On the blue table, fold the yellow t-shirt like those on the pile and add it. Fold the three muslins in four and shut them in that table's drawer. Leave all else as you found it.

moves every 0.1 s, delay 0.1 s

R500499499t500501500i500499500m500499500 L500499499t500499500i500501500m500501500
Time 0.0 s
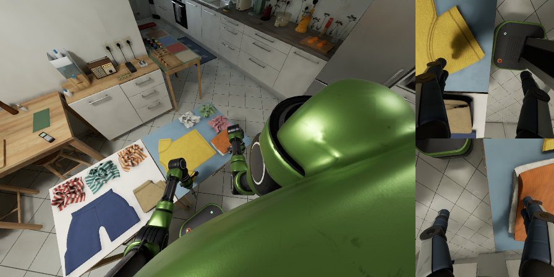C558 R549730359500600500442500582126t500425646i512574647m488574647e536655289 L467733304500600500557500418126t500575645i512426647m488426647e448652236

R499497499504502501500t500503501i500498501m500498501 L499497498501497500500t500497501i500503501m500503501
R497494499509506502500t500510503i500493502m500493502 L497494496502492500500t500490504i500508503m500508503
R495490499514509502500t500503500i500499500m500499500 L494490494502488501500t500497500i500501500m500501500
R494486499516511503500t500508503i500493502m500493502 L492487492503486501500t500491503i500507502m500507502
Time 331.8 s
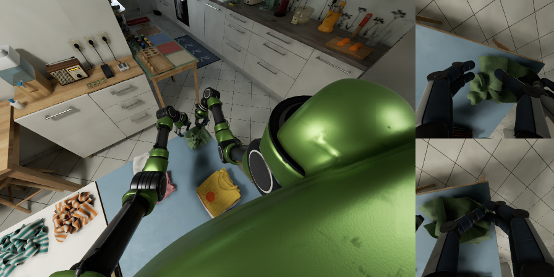C558 R495688398500600500586500551000t500494643i512507645m488506645e531640323 L466683380500600500569500572035t500526646i512475647m488475647e453625280

L500507499500498500500
L500511499
L501514499500498500500
L501515499500498500500
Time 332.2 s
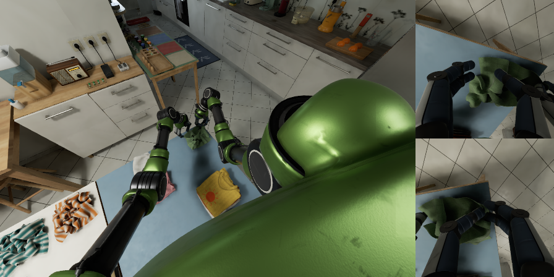C558 R495688398500600500586500551000t500494643i512507645m488506645e531640323 L466686380500600500568500573035t500526646i512475647m488475647e453625280

L501516499500497500500
L500514499
L500512498500498500500
L500509498
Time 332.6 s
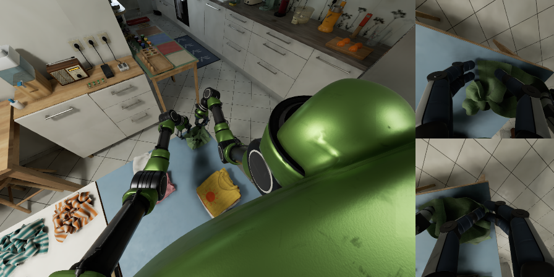C558 R495688398500600500586500551000t500494643i512507645m488506645e531640323 L467691380500600500566500575035t500526646i512475647m488475647e453624281

L500507498
L500505499
L500503499t500499500m500501500
L501502499t500496499i500503499m500503499
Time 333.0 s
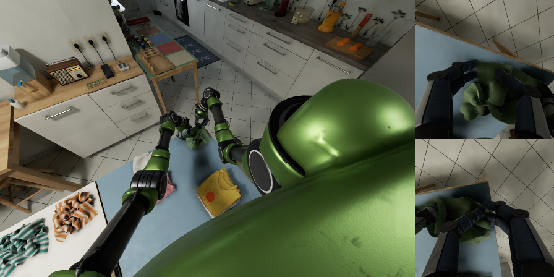C558 R495688398500600500586500551000t500494643i512507645m488506645e531640323 L467693380500600500566500576034t500526645i512475647m488475647e453624281

L501502500t500497500i500503500m500504500
L501502500t500498500i500502500m500502500
L501502500t500495499i500504499m500504499
Lt500500501i500501500m500501500
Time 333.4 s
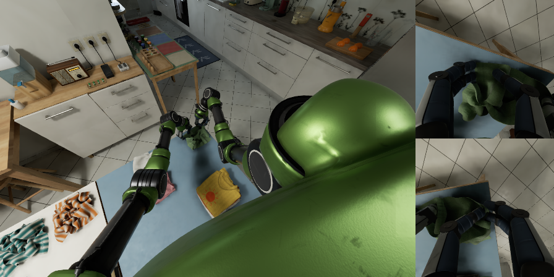C558 R495688398500600500586500551000t500494643i512507645m488506645e531640323 L467693381501600500566500576028t500522645i512477646m488478647e454623282

L500501499t500498500i500503500m500503500
L500501499t500494499i500505499m500506499
Lt500491497i500508498m500509498
L501501499t500491497i500507498
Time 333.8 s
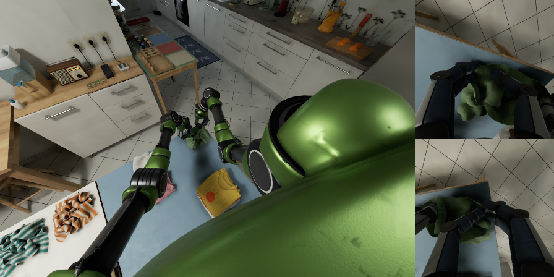C558 R495688398500600500586500551000t500494643i512507645m488506645e531640323 L468694382501600500566500576019t500518644i512481646m488482646e454622283

L501500499i500506499m500506498
R500498498 Lt500496499m500504499
L501499500t500497500i500503500m500504500
L501498500i500503500m500503500
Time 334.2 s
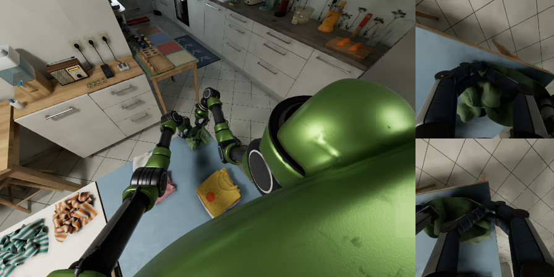C558 R495687398500600500586500551000t500494643i512507645m488506645e531640323 L468694382500600499566500576005t500510641i512488644m488489644e454622283

L502498500t500497500m500503500
L501498500t500497500i500503500m500503500
L501498500t500497500i500503500
Li500503499m500503499
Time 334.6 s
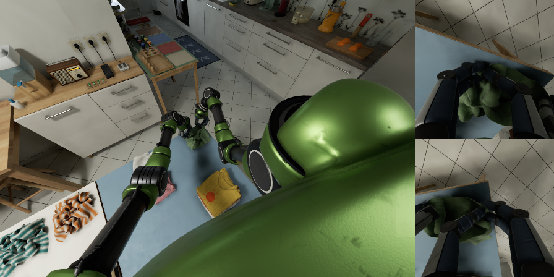C558 R495687398500600500586500551000t500494643i512507645m488506645e531640323 L469694382500600499566500576000t500507642i512491644m488492644e454621284

Lt500497499i500503499m500504499
Lt500497499i500503499
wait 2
R499497498 L499495498501500501500t500497499
R499494498501501501500 L498491496502501501500m500504499
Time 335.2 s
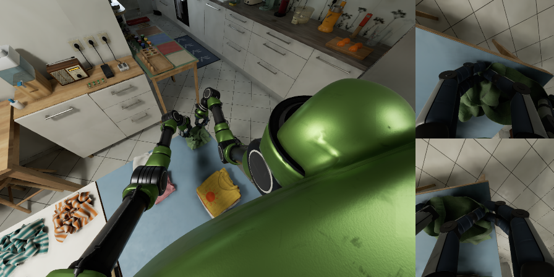C558 R495687398500600500586500551000t500494643i512507645m488506645e531640323 L469694383500600500566500576000t500506642i512493644m488493645e454620284

R499491498502502501500 L496486494502502501500i500503500
R499489497502502501500 L495482493502502501500t500496499
R499487497502502501500 L494479492502502501500
R498486497502501502500 L494477492502502501500i500503499
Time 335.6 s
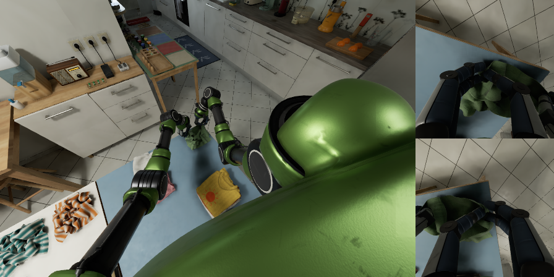C558 R495685398499600502587500549000t500494643i512507645m488506645e531641322 L468690382499600502567499575000t500506642i512493645m488494645e454624281

R498485497502501502500 L493476492502502502500t500495498i500504498m500505498
R498484497502501502500 L492476492502502502500
R498482496504502502500 L492475491503502503500
R498480495505502503500 L492475490505502503500i500504499
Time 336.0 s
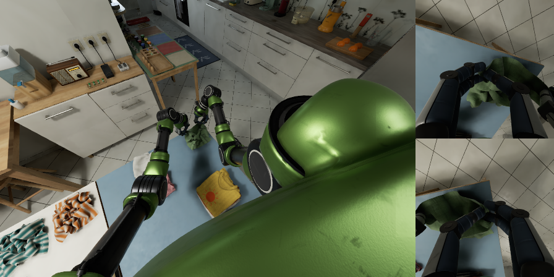C558 R494680397497600504588501548000t500494643i512507645m488506645e531642321 L465682379497600505569499573000t500506643i512493645m488493645e453628277

R497478494506503504500 L491474489506502504500
R496475493507503505500 L490472489507502505500
R496473493507503505500 L489471489507502505500
R495472493507502505500 L489470488507502505500
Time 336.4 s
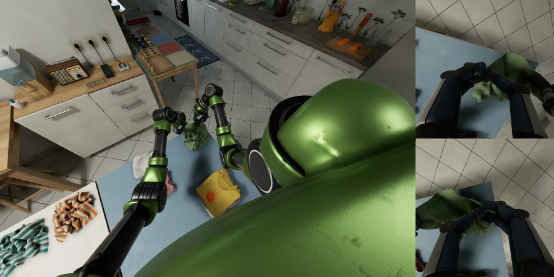C558 R493673396493599512589501545000t500494643i512507645m488506645e532644318 L462673377493599512570497571000t500506643i512493645m488493645e453632273

R495470493507502505500 L489470488507502505500
R495469492507502505500 L489470488507502505500
R495469492507503505500 L489469488507502505500
R495469492507503505500 L489469488507502505500
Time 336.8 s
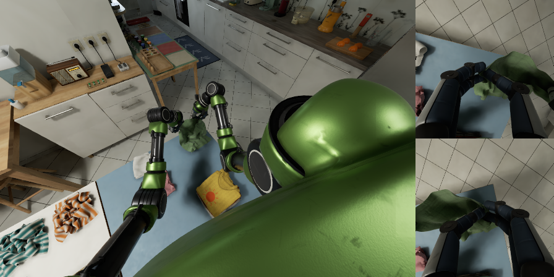C558 R491664394488597520590503543000t500494643i512507645m488506645e533645315 L458663373487597520572495569000t500506643i512493645m488493645e452636268

R495468492507502505500 L490469489507502505500
R496469493507502505500 L490469489506502505500
R497469493506502505500 L491469490506502505500
R497469493506502505500 L491468490506501505500
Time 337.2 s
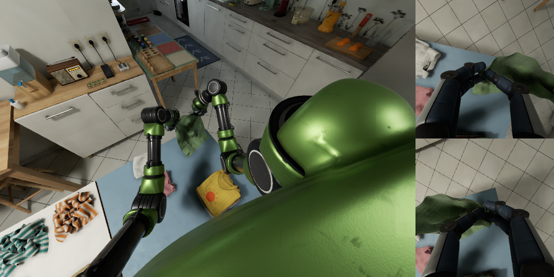C558 R490655393483595527591504541000t500494643i512507645m488506645e533646312 L455655371483595527574494567000t500506643i512493645m488493645e452638265

R498467493506502505500 L492467490506500504500
R498466493506501504500 L493466490506500504500
R498465493506501504500 L493465490506500504500
R498464493506501504500 L493465490506500504500
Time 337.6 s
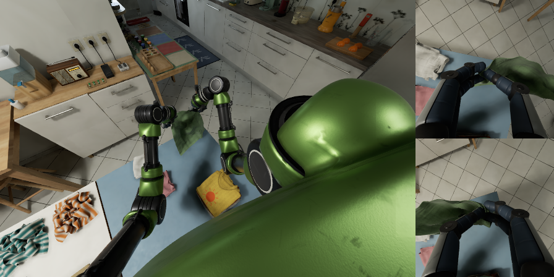C558 R489643391478591534592507539000t500494643i512507645m488506645e534646312 L452643368478591534575493566000t500506643i512493645m488493645e452639264

R498465493505501505500 L494466490506500504500
R499466494505501505500 L494467491506500504500
R499469494505501505500 L495470491506500504500
R499472495506501504500 L495472492506500504500
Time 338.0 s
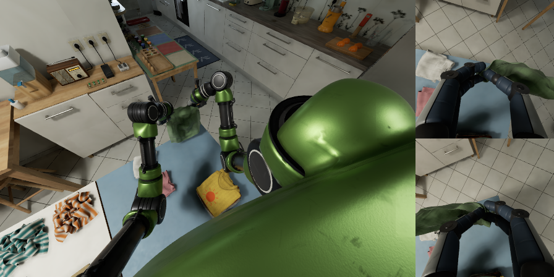C558 R488633390475588539592509539000t500494643i512507645m488506645e533645314 L450633365475588540575492565000t500506643i512493645m488493645e452639264

R499477495506502504500 L496477493506500504500
R499481495506502504500 L497481494506500503500
R499488496504501503500
L499494497
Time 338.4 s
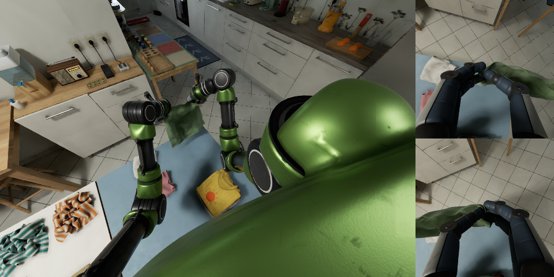C558 R488624388471584546592511538000t500494643i512507645m488506645e533645315 L449624364471584547576490565000t500506643i512493645m488493645e452639264

hold
hold
hold
B497500500
